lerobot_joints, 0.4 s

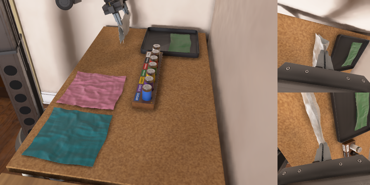R joints 75 -13 -109 76 -81 -29 117, 487 34 138, 31 -14 -94, 85 -39 35, 2. L joints 15 -8 1 99 10 -96 55, 560 198 137, 32 -15 -94, 85 -39 35, 2. Torso joints 905. Base. Camera 254 -1310 677, 20 77 -61, 97 -25 0
{"right_j1.pos": 75.0, "right_j2.pos": -13.4, "right_j3.pos": -109.1, "right_j4.pos": 75.5, "right_j5.pos": -80.6, "right_j6.pos": -28.5, "right_j7.pos": 117.2, "right_grip.pos": 2, "left_j1.pos": 15.5, "left_j2.pos": -7.9, "left_j3.pos": 1.0, "left_j4.pos": 98.7, "left_j5.pos": 9.9, "left_j6.pos": -95.5, "left_j7.pos": 55.3, "left_grip.pos": 2, "t1.pos": 905.1, "forward.pos": 0.0, "left.pos": 0.0, "turn_left.pos": 0.0}

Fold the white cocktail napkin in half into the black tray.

{"right_j1.pos": 83.4, "right_j2.pos": -12.6, "right_j3.pos": -116.3, "right_j4.pos": 80.5, "right_j5.pos": -76.5, "right_j6.pos": -25.0, "right_j7.pos": 118.6, "right_grip.pos": 0, "left_j1.pos": 18.3, "left_j2.pos": -8.6, "left_j3.pos": -1.7, "left_j4.pos": 98.9, "left_j5.pos": 11.7, "left_j6.pos": -93.6, "left_j7.pos": 59.5, "left_grip.pos": 5, "t1.pos": 905.1, "forward.pos": 0.1, "left.pos": 0.0, "turn_left.pos": 0.0}
